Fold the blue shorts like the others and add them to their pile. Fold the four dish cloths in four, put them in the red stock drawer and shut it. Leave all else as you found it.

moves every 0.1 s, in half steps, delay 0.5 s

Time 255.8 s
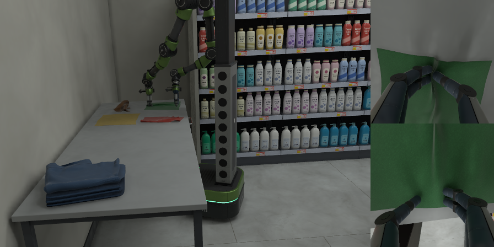C518 R474664899500600501501499600042t500470645i512529647m488529647e549567904 L421664900500600499501501600001t500509644i512491645m488491645e467551837

L503504497i500498501
hold
R502504499
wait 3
L503502497
hold
Rt500500499
hold
L503504497
hold
hold
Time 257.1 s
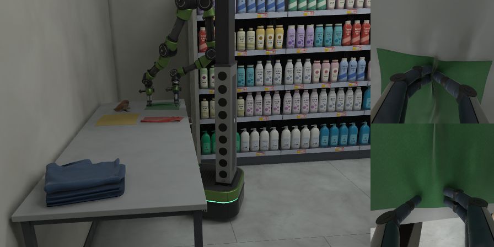C518 R474664899500600500501500600042t500470646i512529647m488529647e549567904 L421664900500600499501501600002t500510644i512491645m488491645e467552837

hold
R502504499
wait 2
R502506499 L503502495
hold
R502504499t500500501
L503504497
Rm500501500
hold
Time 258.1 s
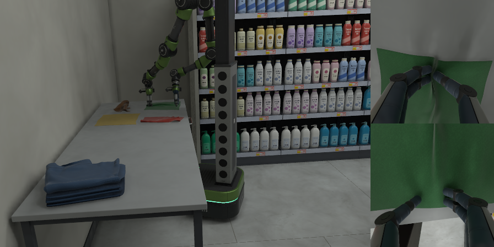C518 R474664899500600501501499600042t500470645i512529647m488529647e549567904 L421664900500600499501501600002t500510644i512491645m488491645e467552837

hold
hold
hold
hold
hold
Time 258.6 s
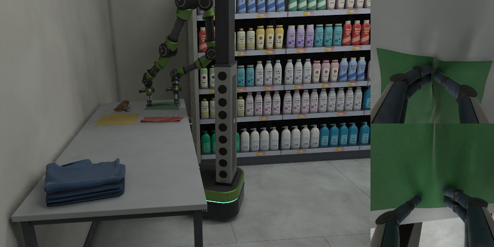C518 R474664899500600500501500600041t500470646i512529647m488529646e549567904 L421664900500600499501501600002t500511644i512491645m488491645e467552837

hold
L503502497
Rm500499500
hold
L503504497
Rt500499500
hold
Lt500499500i500500501m500500501
Lt500495498i500503499m500504499
Lt500490496i500507498m500507498
Li500507497m500508497
Rm500500501 L503502497i500506498m500506498
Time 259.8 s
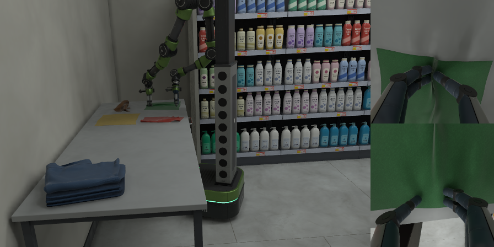C518 R474664899500600500501500600041t500470645i512529647m488529646e549567904 L421664900500600499501501600002t500510644i512491645m488491645e467552837

Lt500493497i500505498
Li500504499m500505499
L503504497t500494498m500504499
Li500503499
Lt500495498
Ri500499500 Lm500503499
Lt500496498i500502499
Lt500496499i500502500
Rm500501500 L503502497
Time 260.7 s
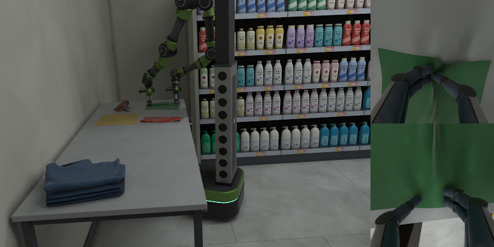C518 R474664899500600500501500600042t500470645i512529647m488529647e549567904 L421664900500600499501501600000t500509644i512493645m488493645e467551837

Lt500495498i500503499m500504499
Ri500501500 Lt500496498i500503499
Lt500497499i500502500m500503500
L503504497
hold
Lt500497499i500501500m500502500
Lt500498500m500501500
L503504497t500499500i500500501
L503502497m500500501
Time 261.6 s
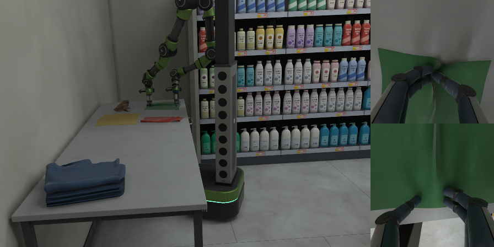C518 R474664899500600500501500600042t500470645i512529646m488529646e549567904 L421664900500600499501501600000t500509644i512493645m488493645e467552837

Rt500500501 Lt500500501i500499500
Rm500501501
Li500499500
Lt500501500i500500501
hold
hold
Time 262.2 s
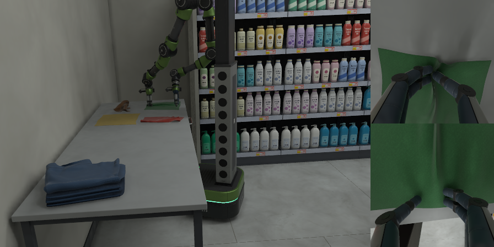C518 R474664899500600500501500600041t500470645i512529646m488529646e549567904 L421664900500600499501501600000t500509645i512493646m488492646e467552837

Rt500499500 Lm500499500
hold
L503504497
R502504499
Rt500499500
Li500499501
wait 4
R502506499
hold
R502504499t500499500
hold
Rm500501500
hold
hold
L503502495
hold
hold
L503504497
Lt500496498i500502499m500503499
R502506499 Lt500487494i500509496m500510496
Lt500478488i500516492m500517492
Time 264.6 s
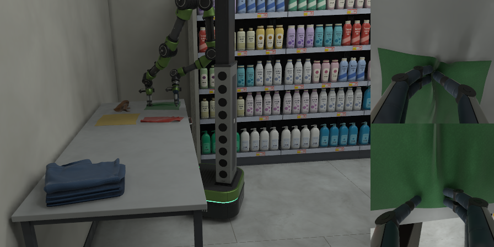C518 R474664899500600500501500600042t500470645i512529646m488529646e549567904 L421664900500600499501501600000t500510645i512493646m488492646e467552837

R502504499 Lt500474485i500519490m500520490
Ri500500501
L503504497
hold
Rm500501501
hold
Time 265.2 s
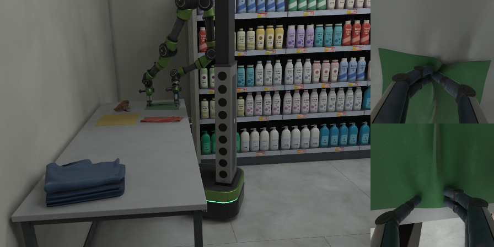C518 R474664899500600500501500600042t500470645i512529646m488529646e549567904 L421664900500600499501501600000t500508644i512494645m488494645e467552837

hold
hold
hold
L503502497
Rt500500501
hold
L503504497
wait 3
R502504499i500500499m500501500
hold
hold
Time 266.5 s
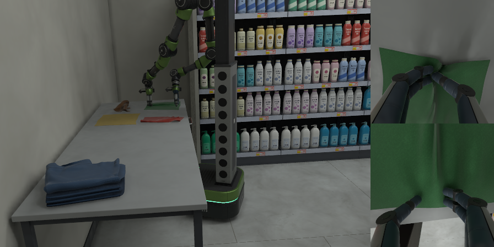C518 R474664899500600500501500600041t500470646i512529647m488529647e549567904 L421664900500600499501501600000t500507644i512494645m488494645e467551838

Rt500500499 L503502495
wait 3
R504504499t500499500 L503504497
hold
hold
R502506499
hold
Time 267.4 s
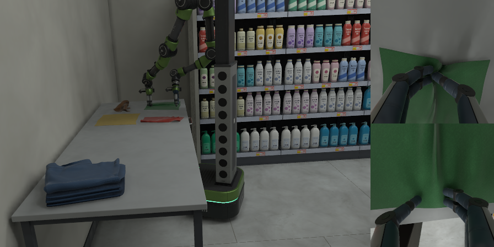C518 R474664899500600500501500600041t500470645i512529646m488529646e549567904 L421664900500600499501501600000t500507644i512494645m488494645e467552837

Rt500500501
R502504499i500500501 L503502497
hold
Rt500499501
L503504497
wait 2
Ri500501500
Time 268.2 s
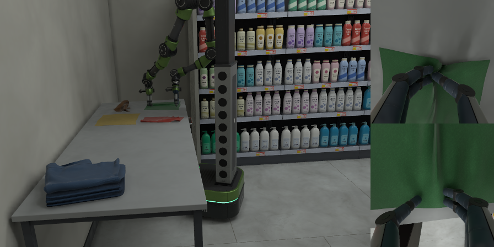C518 R474664899500600500501500600041t500470645i512529646m488529646e549567904 L421664900500600499501501600000t500507644i512494645m488494645e467551837

hold
R502504499
L503502497
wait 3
L503504497
Rt500498500m500500501
hold
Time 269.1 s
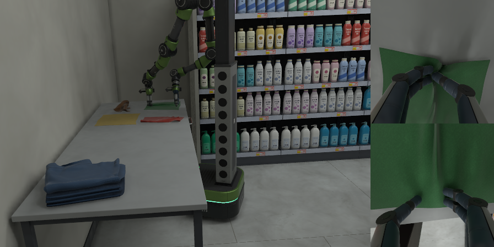C518 R474664899500600500501500600041t500470646i512529647m488529646e549567904 L421664900500600499501501600000t500507644i512494645m488494645e467552837

hold
hold
R501506497 L503502497
hold
R504504499t500499500
hold
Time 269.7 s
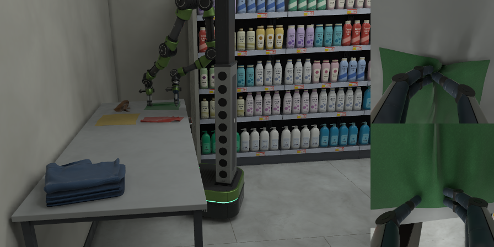C518 R474664899500600500501500600042t500470646i512529647m488529647e549567904 L421664900500600499501501600000t500507644i512494645m488494645e467551838

L503504495
hold
hold
Rm500501500
R501504497
Rt500501500
hold
hold
R500500500
Ri500499500
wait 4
Rt500499500
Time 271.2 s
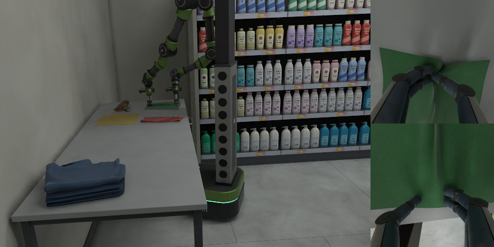C518 R474664899500600500501500600041t500470645i512529647m488529647e549567904 L421664900500600499501501600000t500507644i512494645m488494645e467552837

hold
Rt500496500i500504500m500504500
Rt500495500i500505500m500506500
Rt500494500i500506500
Rt500497500m500505500
Rt500503500i500498500m500498500
Rt500511500i500490500m500490500
Rt500510498i500492499m500492499
Rt500521494i500483496m500483496
Rt500529487i500476492m500476492
Rt500525489i500478493m500478493
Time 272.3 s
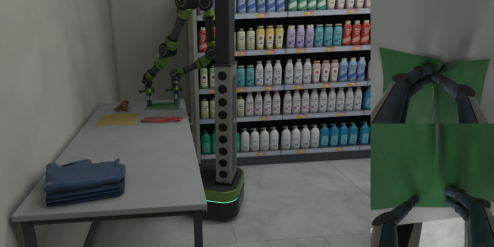C518 R474664899500600500501500600052t500465645i512534646m488534646e549567904 L421664900500600499501501600000t500507644i512494645m488494645e467552837

Rt500490505i500506503m500506503
Rm500514506
hold
L502498499
hold
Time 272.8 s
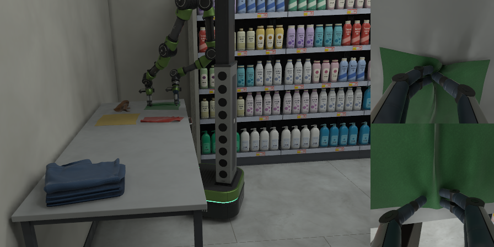C518 R474664899500600500501500600003t500492638i512512642m488513642e549567904 L421664900500600499501501600000t500507644i512494645m488494645e467552837

Rt500498501
Rm500502501 L501500497
Rt500498501
hold
Rt500498500m500502500
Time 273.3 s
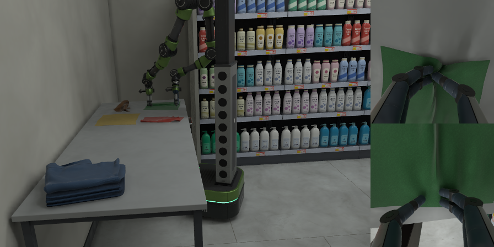C518 R474664899500600500501500600027t500477645i512522646m488522646e549567904 L421664900500600499501501600000t500507644i512494645m488494645e467552837

Rt500498500
R502498499t500495500i500503500m500505500
R502492499t500496500i500501500
R499488498t500492500i500506500m500509500
R496486499t500499500i500502500m500502500
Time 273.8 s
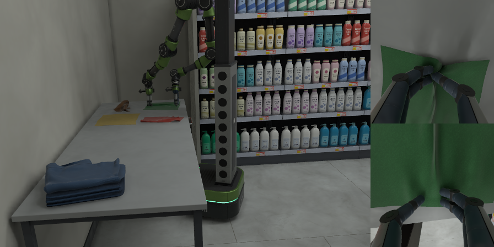C518 R474664899500600500501500600029t500476645i512523646m488523646e549567904 L421664900500600499501501600000t500507644i512494645m488494645e467552837

R493490498t500495500i500507500m500505500
R491492499t500499500i500503500m500501500
R489496499t500494500i500507500m500505500
R489498499t500499500i500502500m500501500
R491502499t500495500i500506500m500505500
R493506498
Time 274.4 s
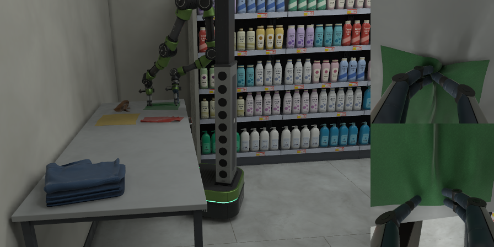C518 R474662899500600500501500600041t500470646i512527646m488529647e549566904 L421664900500600499501501600000t500507644i512494645m488494645e467552837

R497508499
R499510498
hold
hold
hold
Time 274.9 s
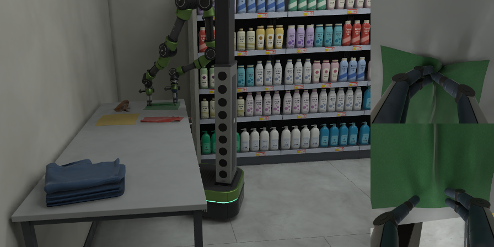C518 R472662899500600500501500600052t500465646i512534646m488534647e547567904 L421664900500600499501501600000t500507644i512494645m488494645e467552837

hold
R502502499
hold
R500504500
R500504500
R499506498
R501506497
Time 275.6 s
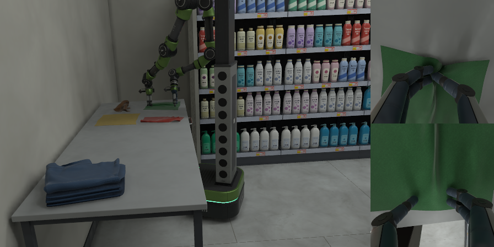C518 R471663899500600500501500600055t500463646i512536646m488535646e547567904 L421664900500600499501501600000t500507644i512494645m488494645e467552837

hold
R502504499
hold
Rt500499500m500501501
hold
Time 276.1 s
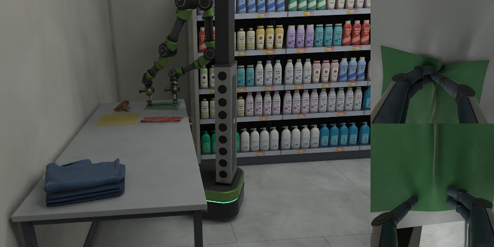C518 R471664899500600500501500600055t500463645i512536646m488535646e546567905 L421664900500600499501501600000t500507644i512494645m488494645e467551837

hold
Rt500505500i500495500m500496500
Rm500495500
hold
Rt500505500i500496500m500495500
Rt500505500i500496500m500496500
Rt500505500i500496500m500496500
Rt500505500i500496500m500496500
Rt500505500i500496500m500496500
Rt500505500i500496500m500496500
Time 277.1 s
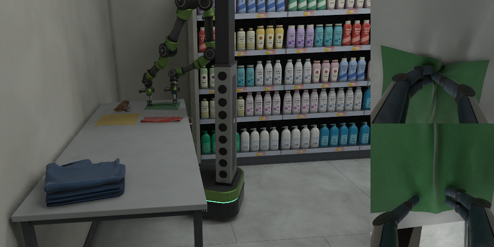C518 R471664899500600500501500600049t500466645i512532646m488532646e546567905 L421664900500600499501501600000t500507644i512494645m488494645e467552837

Rt500505500i500496500m500496500
Rt500505500i500496501m500496501
Rt500505500i500496501m500496501
Rt500505500i500496500m500496500
Rt500505500i500495500m500495500
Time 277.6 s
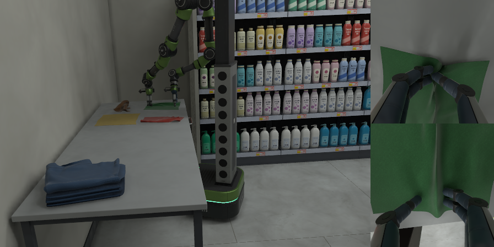C518 R471664899500600500501500600039t500472645i512528646m488527646e546567904 L421664900500600499501501600000t500507644i512494645m488494645e467552837

Rt500505500i500495500m500495500
Rt500505500
Rt500505500i500496500m500496500
Rt500505500i500496500m500496500
Rt500505500i500496500m500496500
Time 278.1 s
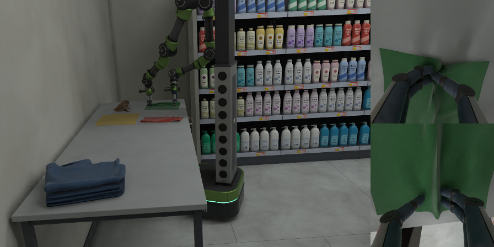C518 R471664900500600500501500600027t500478645i512523646m488522646e546567905 L421664900500600499501501600000t500507644i512494645m488494645e467552837

Rt500505500i500496500m500496500
Rt500505500i500496500m500496500
Rt500505500i500496500m500496500
Rt500505500i500496500m500496500
Rt500505500i500496500m500496500
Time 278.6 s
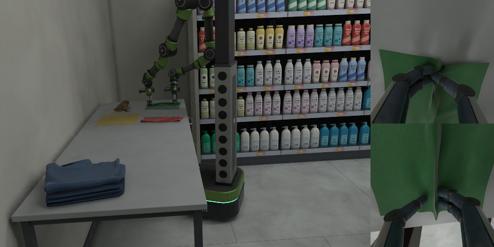C518 R471664899500600500501500600015t500484645i512517646m488516646e546567904 L421664900500600499501501600000t500507644i512494645m488494645e467552837

Rt500505500i500496500m500496500
Rt500505500i500496500m500496500
R502506499t500506500i500495500m500496500
Ri500495500m500495500
R503506501t500502499i500494500m500494500
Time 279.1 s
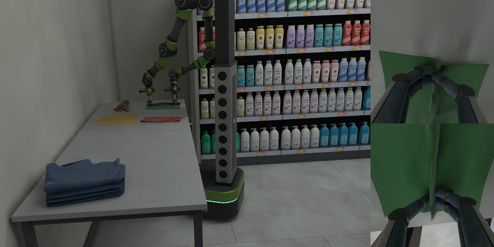C518 R471664899500600500501500600004t500490645i512512646m488511646e546567904 L421664900500600499501501600000t500507644i512494645m488494645e467552837

R503506501t500501499i500493499m500498499
R503504501i500492499
Rt500510496i500494497m500493497
Rt500521490i500486493m500484493
Rt500530482i500479488m500477489
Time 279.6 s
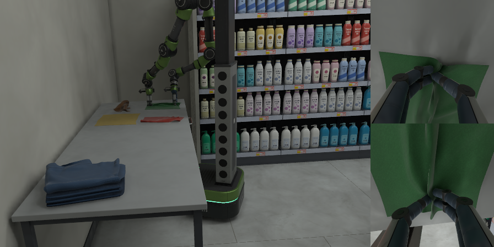C518 R471664899500600500501500600000t500492647i512509648m488509648e546567904 L421664900500600499501501600000t500507644i512494645m488494645e467551837

R503504497t500530480i500477487m500476487
Rt500529481i500478487
R504506499
hold
R504504499
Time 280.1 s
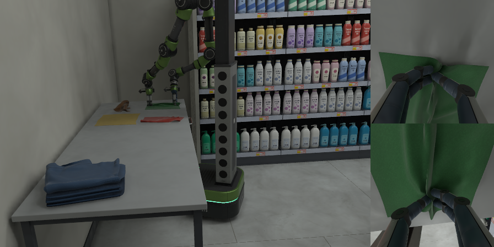C518 R471664900500600500501500600000t500493646i512506647m488507647e546567904 L421664900500600499501501600000t500507644i512494645m488494645e467552837

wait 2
L502500499500504500500
L501498497500508500500
L501498497500512500500
L501498497500516500500
L500498500500522500500
L502498499500528500500
R504502499 L501496497500532500500e452450539
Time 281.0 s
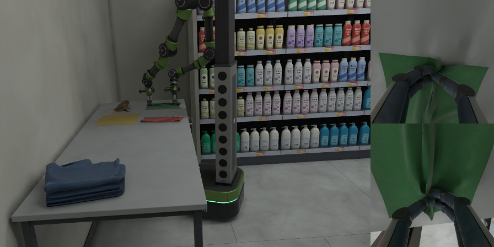C518 R471664899500600500501500600000t500494645i512505646m488506646e546567905 L421664900500600499502501600000t500507644i512494645m488494645e467551838

L503496495500524500500e460458530
hold
L503496497500506500500
hold
hold
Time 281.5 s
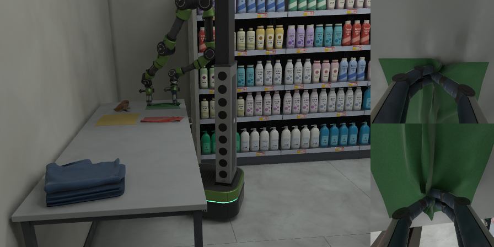C518 R471664899500600500501500600000t500494645i512505646m488506646e546567905 L421664900500600498516502599000t500507644i512494645m488494645e461546842

hold
hold
hold
L501498497500496500500e514518485
R503500497 L501496497502494499500
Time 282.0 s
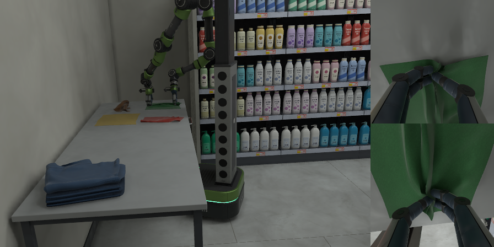C518 R471664899500600500501500600000t500494645i512505646m488506646e546567904 L421664900500600498525502597000t500507644i512494645m488494645e458543844

R503498497 L503494497502488499500
R503494497 L501488497502484499500
R504490499 L501484497502478499500
R502486499 L502480499503476501500
R502478499 L504476499503474501500
R502470499 L504468499503474501500
R501460497 L501460497
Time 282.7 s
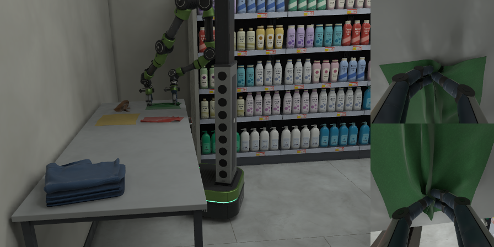C518 R471664899500600500501500600000t500494645i512505646m488506646e546567904 L421664900500600499521501598000t500507644i512494645m488494645e464549839

R501452497 L501450497500490500500
R499442498 L501442497
R502436499 L501436497
R502434499 L501434497
R502436499 L501434497
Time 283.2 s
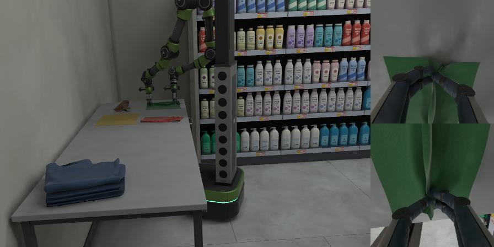C518 R471660899500600500501500600000t500495645i512505646m488506646e549567904 L421659900500600500504500600000t500507644i512494645m488494645e473557831

R501436497 L499434498500498500500
R501438497500498500500 L501438496
R499438496 L499438496
R499440496 L500440494500498500500
R499444496500498500500 L500444494
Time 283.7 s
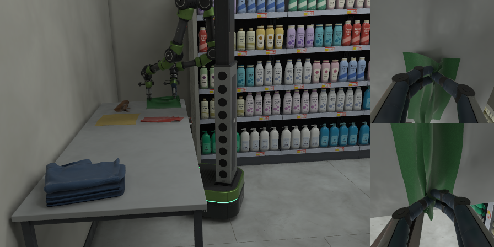C518 R471648899500600500501500600000t500495645i512505646m488506646e553566903 L421647900500600500501500600000t500507644i512494645m488494645e479560825

R499450496 L499448492
R499458496 L500456494
R501464497 L500464494
R501472497 L501472496
R501480497 L499478496
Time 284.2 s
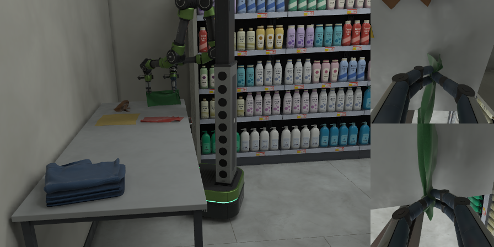C518 R471635899500600500500500600000t500495645i512505646m488506646e555566903 L421634899500600500500500600000t500507644i512494645m488494645e482562822

R501486497
hold
L502496499500498500500
L502498499
hold
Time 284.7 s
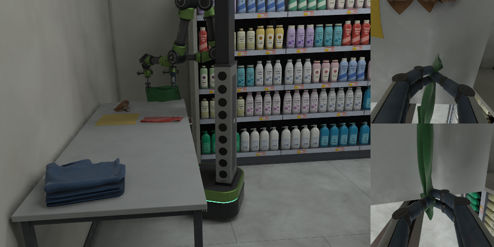C518 R471627899500600500499500600000t500495645i512505646m488506646e556566903 L420627898500600500499500600000t500507644i512494645m488494645e483563821

hold
hold
hold
hold
hold
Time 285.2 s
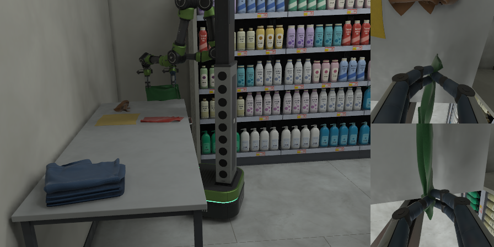C518 R470626899500600500499500600000t500495645i512505646m488506646e556566903 L420625898500600500499500600000t500507644i512494645m488494645e483563821

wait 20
R501504496 L502502493
R501510489500498500500 L502508487
R503516482 L502516480
R503522476 L502522474500498500500
R504528469500498500500 L503528465
R504532461 L504532454500498500500
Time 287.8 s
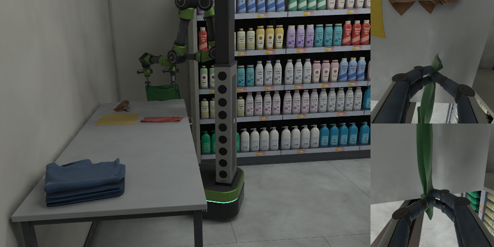C518 R471626899500600500499500600000t500495645i512505646m488506646e556566903 L420626898500600500499500600000t500507644i512494645m488494645e483563821

R504536448504498501500 L504536444504498501500
R504536437509498501500 L503536434509498501500
R505534427513498502500 L504536425513498502500
R504532423513500502500 L504532423515500501500
R503532421513500502500 L503532421515500501500
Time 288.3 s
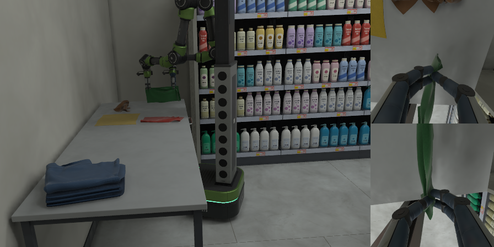C518 R471630895500600500498500600000t500495645i512505646m488506646e556566904 L420630893500600500498500600000t500507644i512494645m488494645e485564818

R504534423513500502500 L502534423515500499500
R502538425515500501500 L503538427517500501500
R504542429519500500500 L502542430519500500500
R504546431522500501500 L503546434522500501500
R503548434523500501500 L503550434523500501500
